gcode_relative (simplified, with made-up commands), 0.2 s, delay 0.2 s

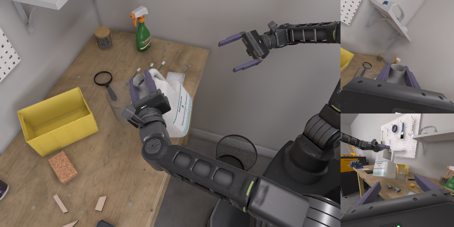R 477 -296 203, 60 80 -7, 78 -56 28, 110. L 642 58 325, 67 -74 -9, -63 -63 45, 42. Camera 315 474 898, 27 -50 -82, -88 -48 0

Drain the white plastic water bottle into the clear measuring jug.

T1 G91 G1 X-0.1 Y-0.4 Z-0.1
T2 G91 G1 X18.3 Y-15.4 Z-9.0 A-6.2 B5.9 C1.0 S31.9
